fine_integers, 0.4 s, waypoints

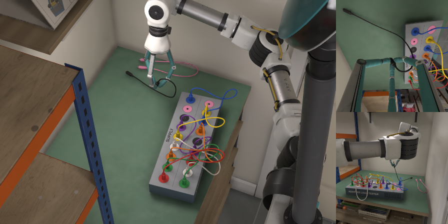R 583 -420 174, -4 23 -97, -86 48 14, 8, tips 0 -11 197, 10 6 198, -7 5 197. Base. Camera 99 602 1486, 24 -56 -79, -92 -39 -1
58254,-41976,17448,-15228,26315,3300,751,0,-1116,19727,971,566,19791,-662,460,19712,0,0,0

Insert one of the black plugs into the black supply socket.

47570,-40303,14295,-13373,28772,6715,1044,0,256,19218,-1472,-782,18595,1591,-454,18643,1,27,0
